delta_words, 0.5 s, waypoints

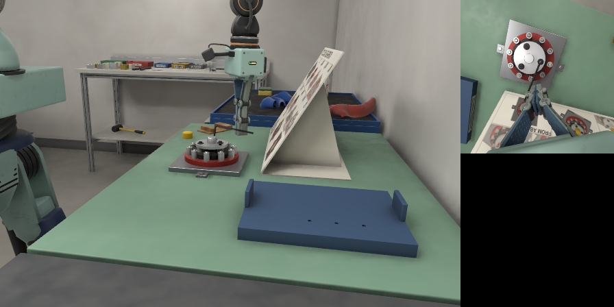R 30 203 902, -1 100 0, -37 0 93, 0. Base. Camera 1137, 1 29 96, 100 -2 0

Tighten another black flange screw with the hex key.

R left 94 up 1 near 57 tipaway 0
